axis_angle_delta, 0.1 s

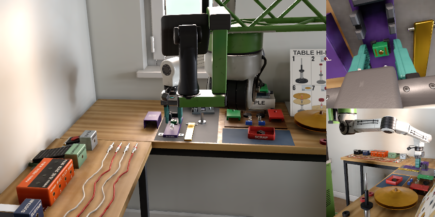R 507 -526 30, 0 0 -100, -99 10 0, 43. Base. Camera 440 941 633, 7 -93 -35, -100 -6 -4

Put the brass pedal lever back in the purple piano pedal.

position: 0.0 0.0 0.0; rotation: -0.62 -0.78 -0.08 0.1; gripper: 4.4
base: 0.0 0.0 0.0
